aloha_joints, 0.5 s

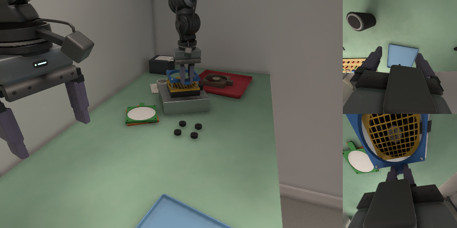R joints 87 35 -130 117 -52 -19 -145, 333 -187 141, 0 1 -100, -75 -66 0, 21. L joints -59 87 42 138 -80 -14 135, 251 390 269, 0 0 -100, 0 -100 0, 94. Torso joints 746. Base. Camera -56 527 453, 47 -73 -50, -84 -54 -2
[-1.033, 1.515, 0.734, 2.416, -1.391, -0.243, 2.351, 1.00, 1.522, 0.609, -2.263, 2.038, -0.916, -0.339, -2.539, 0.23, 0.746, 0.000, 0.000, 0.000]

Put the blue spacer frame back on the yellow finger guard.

[-1.033, 1.515, 0.734, 2.416, -1.391, -0.243, 2.351, 1.00, 1.492, 0.599, -2.270, 2.006, -0.891, -0.352, -2.561, 0.00, 0.746, 0.000, 0.000, 0.000]
